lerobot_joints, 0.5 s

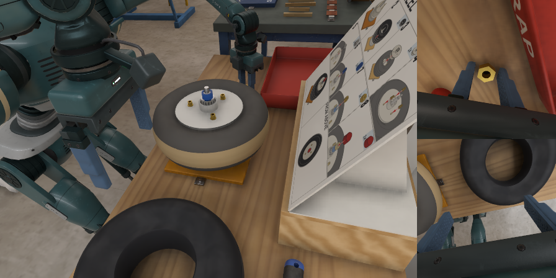R joints 139 48 -124 91 -60 96 -146, 457 -297 266, 1 -1 -100, 0 -100 1, 110. L joints 106 49 -124 91 -79 69 88, 500 299 13, 0 0 -100, 78 -62 1, 35. Torso joints 260. Base. Camera 685 -541 529, -29 70 -65, 95 30 -10
{"right_j1.pos": 139.3, "right_j2.pos": 48.5, "right_j3.pos": -123.7, "right_j4.pos": 90.9, "right_j5.pos": -60.0, "right_j6.pos": 95.8, "right_j7.pos": -145.6, "right_grip.pos": 100, "left_j1.pos": 106.2, "left_j2.pos": 48.9, "left_j3.pos": -123.5, "left_j4.pos": 90.6, "left_j5.pos": -78.9, "left_j6.pos": 68.7, "left_j7.pos": 87.8, "left_grip.pos": 32, "t1.pos": 260.0, "forward.pos": 0.0, "left.pos": 0.0, "turn_left.pos": 0.0}

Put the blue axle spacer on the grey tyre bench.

{"right_j1.pos": 139.3, "right_j2.pos": 48.4, "right_j3.pos": -123.7, "right_j4.pos": 90.8, "right_j5.pos": -60.0, "right_j6.pos": 95.8, "right_j7.pos": -145.7, "right_grip.pos": 100, "left_j1.pos": 110.8, "left_j2.pos": 49.9, "left_j3.pos": -121.1, "left_j4.pos": 91.1, "left_j5.pos": -76.3, "left_j6.pos": 75.1, "left_j7.pos": 83.4, "left_grip.pos": 32, "t1.pos": 260.2, "forward.pos": -0.2, "left.pos": 0.1, "turn_left.pos": 0.0}
